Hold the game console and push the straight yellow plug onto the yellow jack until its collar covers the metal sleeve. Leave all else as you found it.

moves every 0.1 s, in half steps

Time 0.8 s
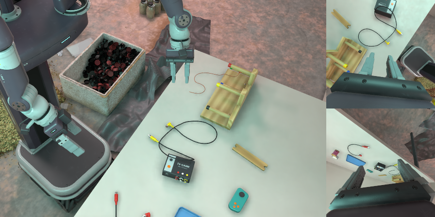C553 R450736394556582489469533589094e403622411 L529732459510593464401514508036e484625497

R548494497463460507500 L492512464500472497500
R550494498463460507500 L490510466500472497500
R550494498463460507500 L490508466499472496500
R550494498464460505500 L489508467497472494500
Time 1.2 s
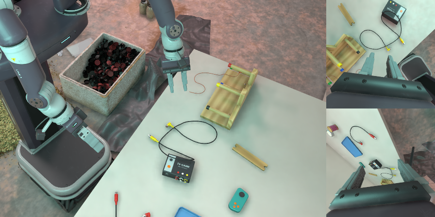C553 R462735394556581483443552564094e407624417 L528735451520592466402516487036e481626491

R550494498462460505500 L486508467496472496500
R550494498462460505500 L485508468494472497500
R551492500463460507500 L486506470493472495500
R551492500463460507500 L484504471492472494500
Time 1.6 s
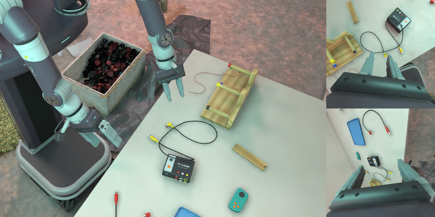C553 R473734393558579478426562527094e411627421 L525737444530590468408518466036e477628485

R552492501463460507500 L483506472492472494500
R551494503464460505500 L482504474492474494500
R552494501464460505500 L479502473490474495500
R551494503463460507500 L479502476489474497500
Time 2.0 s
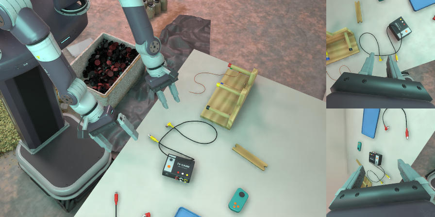C553 R485733394561575475421560486094e415631424 L521739438539586469418518446036e468633484

R552492504462460505500 L479502476488476495500
R552492504462460505500 L477502478486476494500
R552494504463460507500 L477500480486476494500
R551494505463460507500 L475500482485476495500
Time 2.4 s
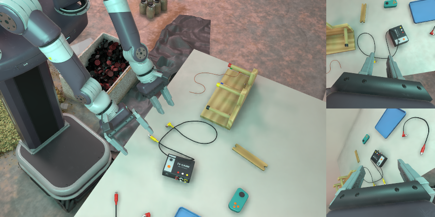C553 R497732395565571473428546448094e420636425 L517739433549581468430515430036e459640485

R551494505464460505500 L475500482485478495500
R552494507464458505500 L475498485485478495500
R549496507463458507500e514514498 L477498486483478496500e471520504
R549496507462460505500e526520498 L477498486483480496500e479514500
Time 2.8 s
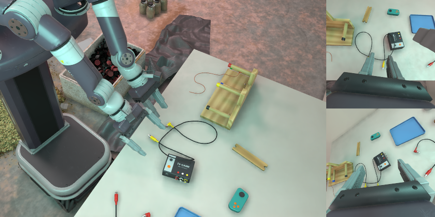C553 R509732396569568475447523418094e424640426 L512739429556576468443507418036e452645486

R548496508464462505500e517512498 L478496488485484495500e480512499
R544496506469466504500 L482496492486486496500e486506496
R534498505476472503500 L485496495489490497500e492502494
R524498503480480502500e509510495 L488498495493492498500e496500493
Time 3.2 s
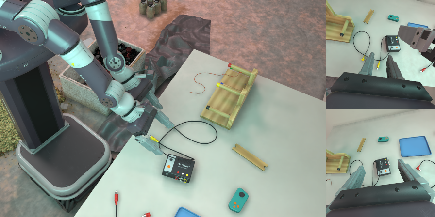C553 R518732397573565477468503405094e429644426 L509739427562571466451501413036e448647486

R510498502490490501500e506508495 L493498498496496498500e499500496
hold
hold
hold
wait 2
